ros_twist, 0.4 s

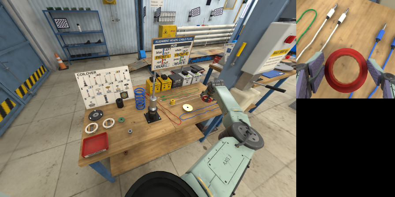R 997 -269 78, 56 -16 -82, -37 -93 -7, 78. Base. Head 17 41. Camera 237 25 623, 72 22 -66, 30 -96 0

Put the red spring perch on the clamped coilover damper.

twist: {linear: {x: -0.096, y: 0.131, z: 0.181}, angular: {x: 0.00, y: 0.00, z: 0.00}}
gripper: {position: 0.066}
cmd_vel: {linear: {x: 0.000, y: 0.000}, angular: {z: 0.000}}
head: {pan: 0.00, tilt: 0.00}
